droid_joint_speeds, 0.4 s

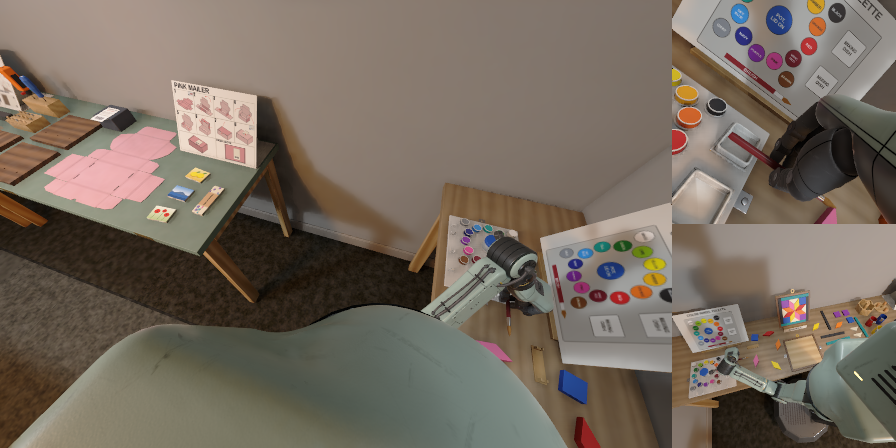R joints 23 15 112 -31 -102 42, 527 -288 76, 0 -1 -100, 21 -98 1, 6, tips 20 43 149, 31 68 150, 9 68 150, -14 52 67. Torso joints 576. Base. Camera 92 36 765, 49 29 -82, 51 -86 0

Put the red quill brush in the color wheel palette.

[-0.56, 0.25, -0.38, -0.22, -0.14, 0.47, 1.00, 0.000, 0.000, 0.000, 0.000, 0.000, 0.000, 0.000, 0.000, 0.000, 0.000, 0.000, 0.000, 0.000, 0.000, 0.000, 0.000]
